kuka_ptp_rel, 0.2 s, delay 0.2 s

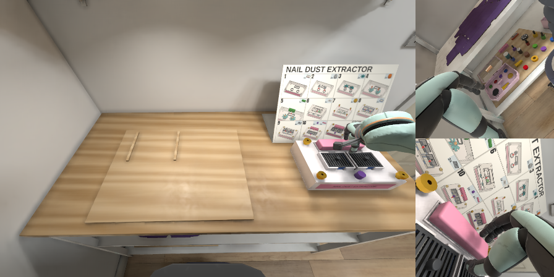R joints 90 99 -96 119 62 -76 92, 498 -467 916, 0 -39 -92, 95 -28 12, 41, tips 13 13 104, 18 66 106, 3 66 105. L joints -37 25 -17 81 40 9 -22, 70 331 469, 0 0 -100, -100 0 0, 81, tips 13 10 103, 18 -89 104, 3 -89 105. Torso joints 195. Base. Head 0 38. Camera 173 -1 1312, 66 0 -75, 0 -100 0

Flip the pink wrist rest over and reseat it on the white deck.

R: PTP_REL {A1 0.11, A2 -0.96, A3 0.16, A4 -2.40, A5 0.20, A6 3.35, A7 -8.47}
R: GRIP(41.2)
